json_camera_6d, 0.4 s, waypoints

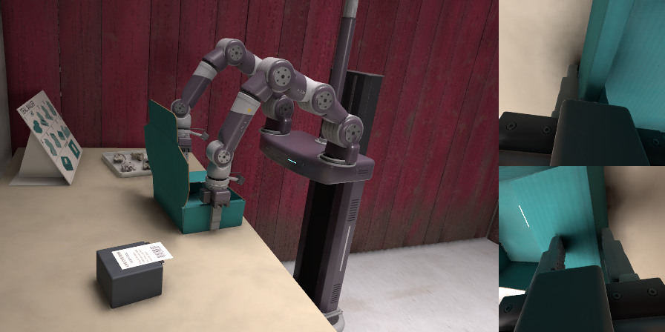R -242 25 1356, -1 100 3, -50 -3 86, 48. L -110 175 1167, -12 95 30, -50 -32 81, 13. Base. Camera 551, 11 -95 -30
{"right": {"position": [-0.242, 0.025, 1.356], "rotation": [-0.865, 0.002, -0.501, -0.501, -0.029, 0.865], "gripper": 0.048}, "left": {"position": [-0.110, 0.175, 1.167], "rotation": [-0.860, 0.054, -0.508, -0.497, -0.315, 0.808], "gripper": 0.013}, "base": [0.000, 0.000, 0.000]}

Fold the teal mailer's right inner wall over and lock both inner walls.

{"right": {"position": [-0.243, 0.028, 1.358], "rotation": [-0.864, -0.010, -0.503, -0.502, -0.050, 0.863], "gripper": 0.054}, "left": {"position": [-0.111, 0.177, 1.166], "rotation": [-0.861, 0.056, -0.505, -0.497, -0.302, 0.814], "gripper": 0.000}, "base": [0.000, 0.000, 0.000]}
